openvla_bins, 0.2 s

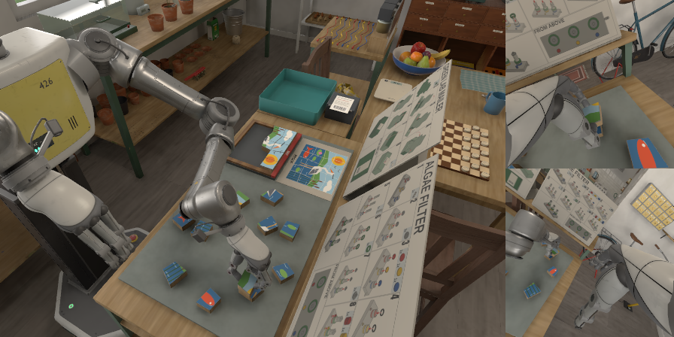R -275 122 573, -1 71 71, 89 33 -32, 104, tips 9 -10 133, 25 112 135, 7 113 135, -11 113 131. L -13 284 791, -12 86 50, -91 -29 29, 20, tips 15 -25 122, 17 -75 123, 7 -48 68, -11 -47 60. Base. Camera 835, 1 -71 -70

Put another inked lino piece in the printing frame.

128 128 128 128 128 128 255 128 128 128 128 128 128 128 128 128 128 128 128 131 101 155 129 127 128 13 128 128 128 128 128 128 128 128 128 128 128 128 128 128 128
